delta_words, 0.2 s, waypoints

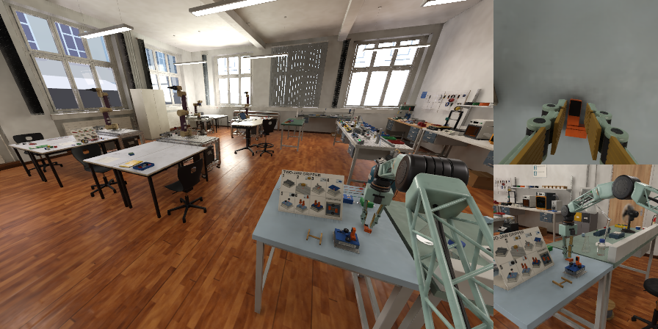R 752 715 812, -1 100 -1, 84 0 -54, 31. Base. Camera 761, 0 38 93, 100 0 0

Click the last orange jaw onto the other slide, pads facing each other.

R left 2 down 16 away 1 B500500500
